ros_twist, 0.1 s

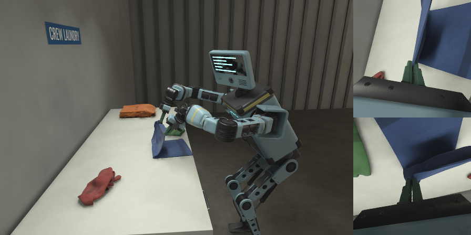R 652 -132 977, 39 4 -92, 3 100 6, 5. L 632 87 966, 59 -29 -75, -80 -7 -60, 4. Base. Camera 714 1461 1489, -10 -95 -29, -99 11 -2

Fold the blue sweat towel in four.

right_twist: {linear: {x: -0.087, y: -0.010, z: -0.084}, angular: {x: 0.00, y: 0.00, z: 0.00}}
right_gripper: {position: 0.004}
left_twist: {linear: {x: -0.087, y: -0.015, z: -0.079}, angular: {x: 0.03, y: -0.16, z: 0.01}}
left_gripper: {position: 0.006}
cmd_vel: {linear: {x: 0.000, y: 0.000}, angular: {z: 0.00}}
